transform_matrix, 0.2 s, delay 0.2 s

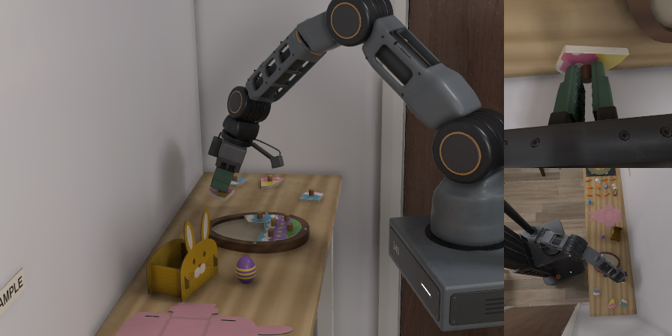R 474 -385 75, 36 -6 -93, 16 99 -1, 11. Base. Camera 617 1336 690, -12 -94 -32, -99 13 -3
matrix: -0.920 0.165 0.356 0.474 0.152 0.986 -0.064 -0.385 -0.362 -0.005 -0.932 0.075; gripper: 0.011
base: 0.000 0.000 0.000

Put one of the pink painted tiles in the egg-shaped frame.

matrix: -0.746 0.599 0.290 0.470 0.558 0.800 -0.218 -0.359 -0.362 -0.001 -0.932 0.084; gripper: 0.000
